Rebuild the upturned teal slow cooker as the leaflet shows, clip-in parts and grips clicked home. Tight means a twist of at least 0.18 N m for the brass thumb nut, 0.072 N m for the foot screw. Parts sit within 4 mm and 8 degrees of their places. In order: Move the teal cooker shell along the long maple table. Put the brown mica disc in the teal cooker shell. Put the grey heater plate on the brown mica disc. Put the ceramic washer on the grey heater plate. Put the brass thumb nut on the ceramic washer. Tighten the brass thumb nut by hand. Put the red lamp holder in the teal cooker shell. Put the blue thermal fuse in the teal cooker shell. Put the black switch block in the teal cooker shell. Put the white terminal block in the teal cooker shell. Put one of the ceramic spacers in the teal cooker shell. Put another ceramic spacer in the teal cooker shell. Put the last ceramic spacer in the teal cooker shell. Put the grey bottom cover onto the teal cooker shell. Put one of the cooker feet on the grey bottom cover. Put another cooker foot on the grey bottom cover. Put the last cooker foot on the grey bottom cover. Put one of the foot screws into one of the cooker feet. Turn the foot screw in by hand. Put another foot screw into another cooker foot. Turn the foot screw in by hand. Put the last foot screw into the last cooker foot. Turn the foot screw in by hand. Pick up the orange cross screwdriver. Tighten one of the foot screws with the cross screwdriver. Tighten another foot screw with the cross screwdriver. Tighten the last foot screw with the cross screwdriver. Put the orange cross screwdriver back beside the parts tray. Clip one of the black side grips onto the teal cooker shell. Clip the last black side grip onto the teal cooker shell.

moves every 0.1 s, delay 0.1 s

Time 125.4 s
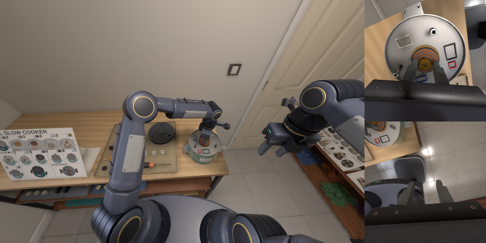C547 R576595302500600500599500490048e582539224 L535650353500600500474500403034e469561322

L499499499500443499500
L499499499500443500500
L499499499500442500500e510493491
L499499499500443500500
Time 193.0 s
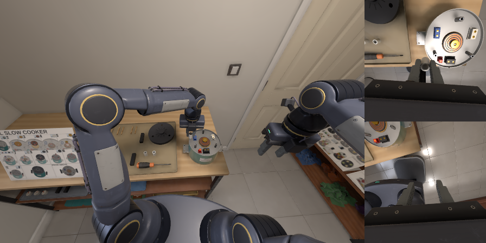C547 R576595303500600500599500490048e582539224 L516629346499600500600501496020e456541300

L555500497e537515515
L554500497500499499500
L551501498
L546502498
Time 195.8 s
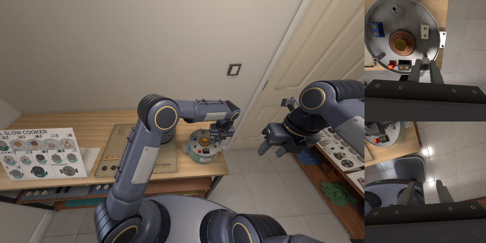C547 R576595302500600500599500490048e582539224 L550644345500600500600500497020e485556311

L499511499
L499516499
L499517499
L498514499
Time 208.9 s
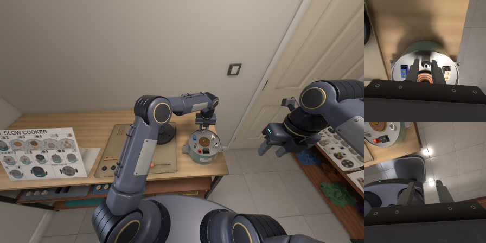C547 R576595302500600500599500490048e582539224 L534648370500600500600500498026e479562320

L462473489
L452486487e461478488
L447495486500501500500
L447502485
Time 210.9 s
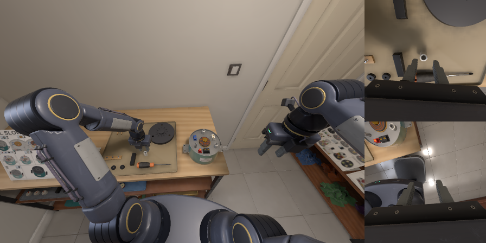C547 R576595303500600500599500490048e583539224 L444668345500600500600500494034e428547301

hold
L500500499
hold
hold
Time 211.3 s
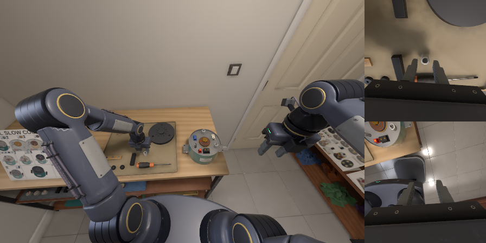C547 R576595302500600500599500490048e582539224 L443671345500600500600500494034e428548303

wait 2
L501499499
hold
L501500499
hold
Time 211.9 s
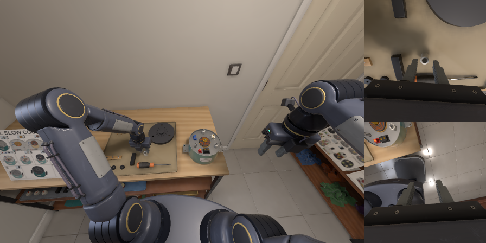C547 R576595303500600500599500490048e582539224 L444671345500600500600500494034e428548303

hold
L499503499
L498506499
L498510499
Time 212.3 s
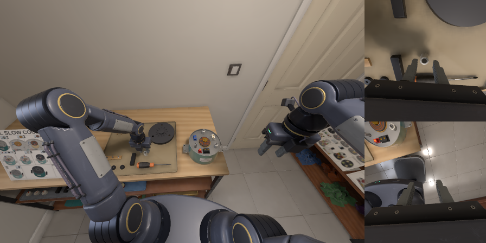C547 R576595303500600500599500490048e582539224 L443672345500600500600500494034e428549304

L499512499
L500511499
L500508499
L500504499
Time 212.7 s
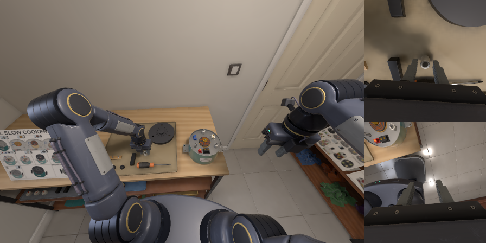C547 R576595303500600500599500490048e582539224 L443677345500600500600500494034e429551307

L500501499
hold
L500499499500500500476
hold
hold
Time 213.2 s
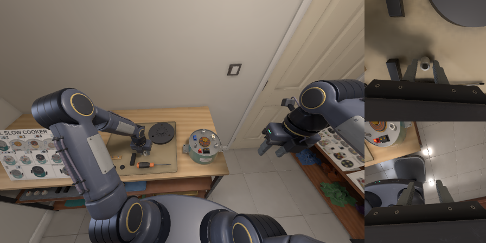C547 R576595302500600500599500490048e582539224 L443678345500600500600500494034e429551308

hold
hold
hold
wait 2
L500494499
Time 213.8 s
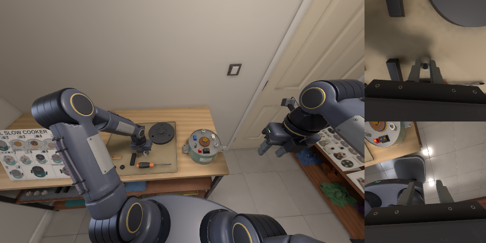C547 R576595303500600500599500490048e582539224 L443678345500600500600500494020e429551308

L501486499
L504473499
L508462499
L517457499
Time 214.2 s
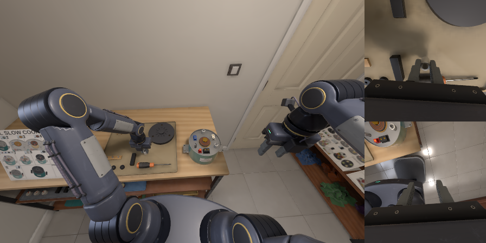C547 R576595302500600500599500490048e583539224 L444670345500600500600500494020e429548304

L526456499
L534462499
L540466499
L543469499500499500500
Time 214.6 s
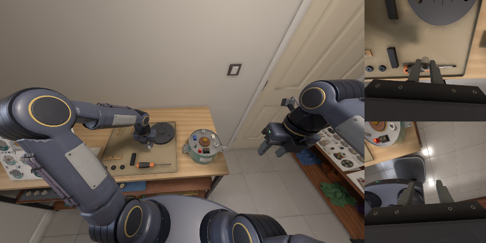C547 R576595303500600500599500490048e582539225 L456653345500600500600500494020e431541293

L544471498
L545472498
L544473498
L545474498500499500500e512500506
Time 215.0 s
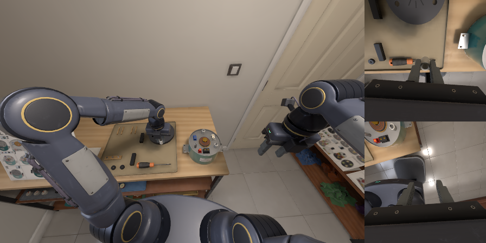C547 R576595303500600500599500490048e582539224 L475640345499600500600501495020e436539291

L546475499
L547479499
L550484498500500499500
L551491498
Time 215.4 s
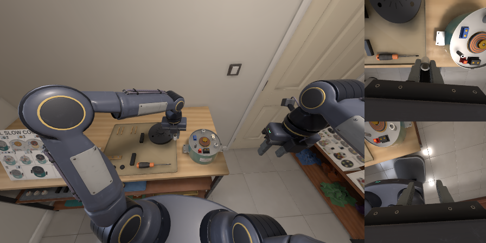C547 R576595303500600500599500490048e582539224 L495631345499600500600501496020e443539295

L551496498500499500500
L548500498
L542503498
L525507499
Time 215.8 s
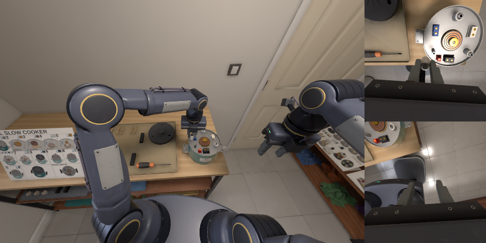C547 R576595303500600500599500490048e582539224 L516629344499600500600501497020e456542301

L510510499
L501507499
L499502499
hold
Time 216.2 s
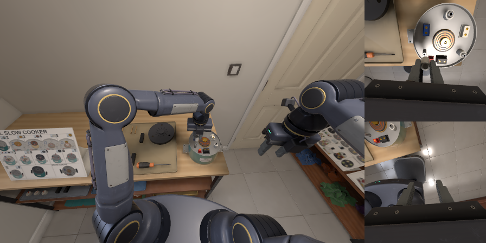C547 R576595302500600500599500490048e582539224 L521633344499600500600501497020e461544304

hold
hold
hold
L498499499
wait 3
L499505499
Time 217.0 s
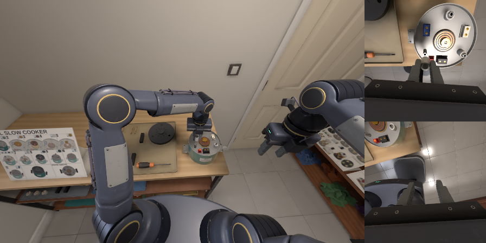C547 R576595302500600500599500490048e582539224 L521633344499600500600501497020e461544304

L499511499
L498517499500500499500
L498520499
L498517498
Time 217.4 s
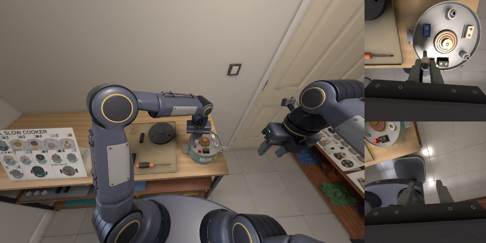C547 R576595303500600500599500490048e582539224 L521639344500600500600500497020e462545306

L499511499
L499507499
L499505499
hold
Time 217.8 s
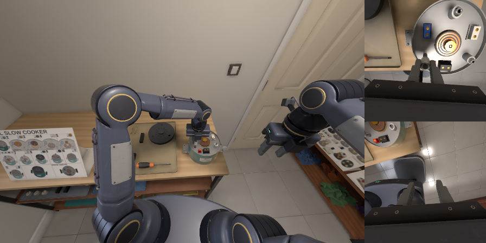C547 R576595302500600500599500490048e582539224 L520643344500600500600500497020e463546307

hold
hold
L499505499
L499511499
L499516499
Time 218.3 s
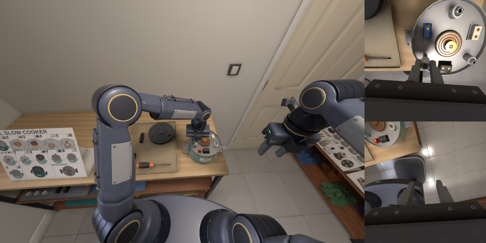C547 R576595302500600500599500490048e582539224 L520644344500600500600500497020e463546308

L499517499
L499514499
L500508499
L499504499
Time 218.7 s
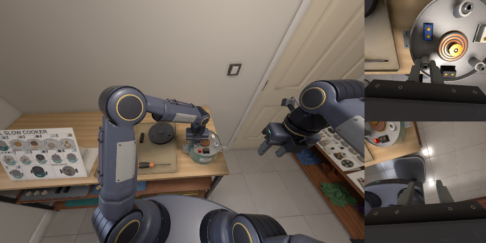C547 R576595302500600500599500490048e582539224 L520651344500600500600500497020e465549310

hold
L499500499
hold
L499500499500500500510
L499500499500500500506
hold
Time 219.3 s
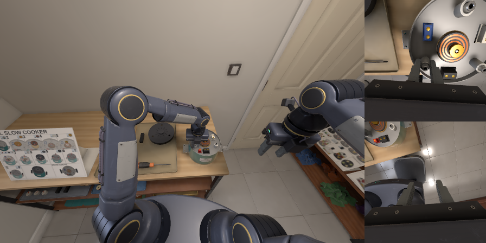C547 R576595302500600500599500490048e582539224 L520652344500600500600500497020e465549310

hold
L499498499
L499493499
L499486500
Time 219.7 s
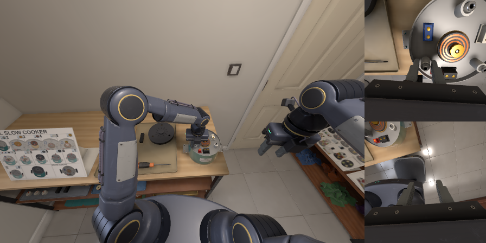C547 R576595302500600500599500490048e582539224 L520652344500600500600500497026e465549310

L495475503500502500500
L489467508500505500531
L477471516500511500500
L466480524500516500500
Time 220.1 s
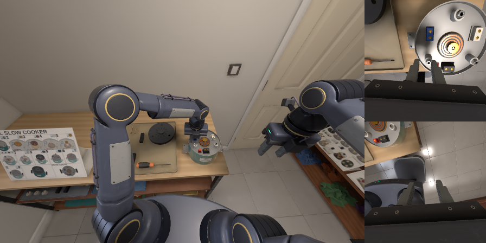C547 R576595302500600500599500490048e582539224 L517641347500600500600500492026e461546308

L459491529500518500500
L458499531500519500500
L458505531500519500500
L458507531501520500500
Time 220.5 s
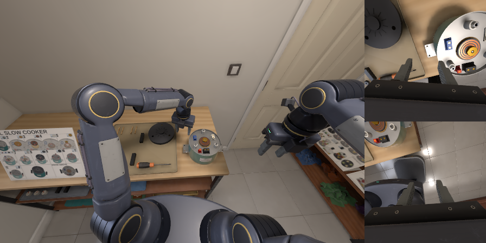C547 R576595303500600500599500490048e582539224 L501638359500600499594500466057e451547309

L458508530501520500500e478512512
L458509531501520501500e479515514
L458512531500519501500e482516514
L460513530500519500500
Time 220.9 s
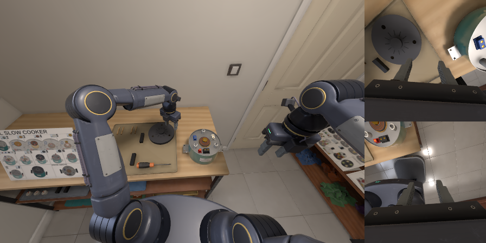C547 R576595302500600500599500490048e582539224 L481643374500600500578500438057e440553315

L459514530500520500500
L462515527501519500500
L472520521501514500500
L481524514501509500500
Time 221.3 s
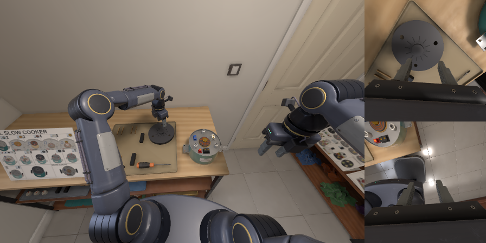C547 R576595302500600500599500490048e582539224 L467649385500600500561500421057e435559319

L491522506500505500500
L496516501
L500508500
L500502499
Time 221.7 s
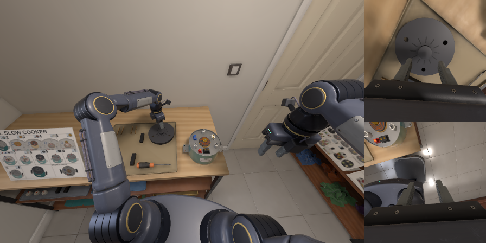C547 R576595302500600500599500490048e582539224 L463658388500600500556499417057e433565324

hold
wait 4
L501499499
hold
hold
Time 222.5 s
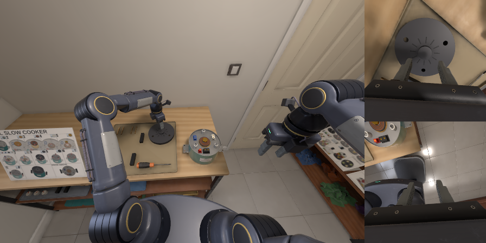C547 R576595302500600500599500490048e582539224 L463657388500600500556500417057e433565324

hold
L500504499
L500510499
L499517499
L499520499
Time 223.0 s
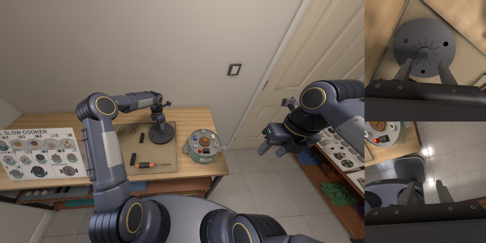C547 R576595302500600500599500490048e582539224 L464660388500600500556500417057e433566324

L499523499
L499523499
L499520499
L500517499
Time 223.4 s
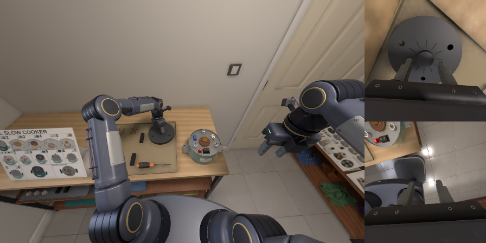C547 R576595302500600500599500490048e582539224 L463670388500600499556499417057e434570327

L500512500
L500510499
hold
L500501499
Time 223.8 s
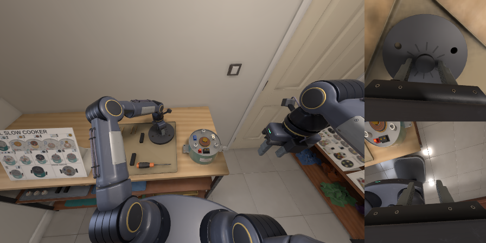C547 R576595302500600500599500490048e582539224 L463676388500600500556500417057e434573329

hold
L500499499500500500474
hold
hold
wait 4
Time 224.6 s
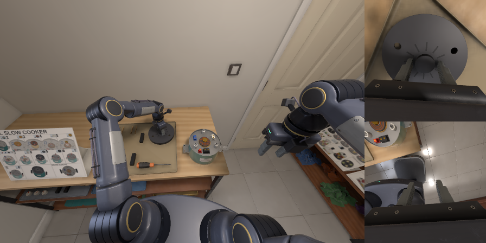C547 R576595302500600500599500490048e582539224 L463676388500600500556500417043e434573329

hold
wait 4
L500493499
L500485499
L503471498
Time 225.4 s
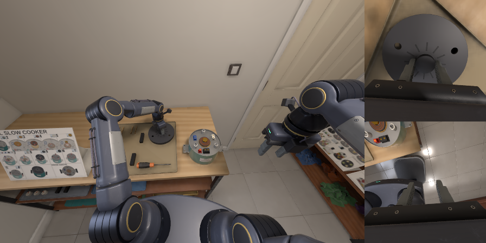C547 R576595302500600500599500490048e582539224 L463674387500600499556499417042e434573329

L507460496
L513453493
L520452489
L527454486e507480486
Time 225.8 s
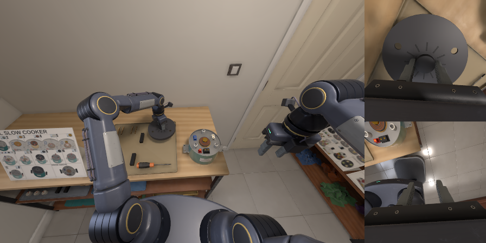C547 R576595302500600500599500490048e582539224 L467658386500600500556500417042e435565324

L532459483500501500500
L536465482
L540469480500501500500
L542474479
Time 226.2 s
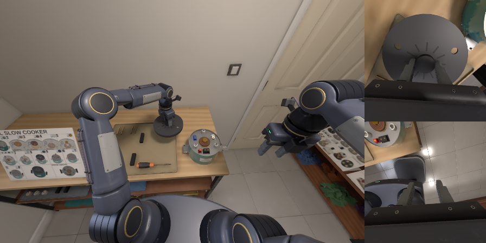C547 R576595302500600500599500490048e582539224 L482641379500600500555500417042e439557318

L544480477500501500500
L547486476
L548492476500501500500
L549496475
